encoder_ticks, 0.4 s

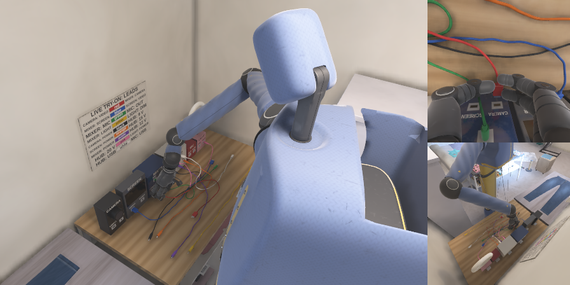R joints 53 70 -90 107 -43 -25 40, 604 -474 37, 23 7 -97, 26 96 13, 7, tips 0 -18 159, 15 6 161, -15 16 161. Torso joints 914. Base. Camera 96 514 1234, 19 -76 -61, -96 -28 4
2646,2850,1023,3267,1555,1769,2507,7,0,-18,159,15,6,161,-15,16,161,914,0,0,2048

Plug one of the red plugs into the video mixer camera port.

2648,2849,1024,3268,1555,1762,2502,0,0,1,147,15,-10,150,-15,1,152,914,0,0,2048
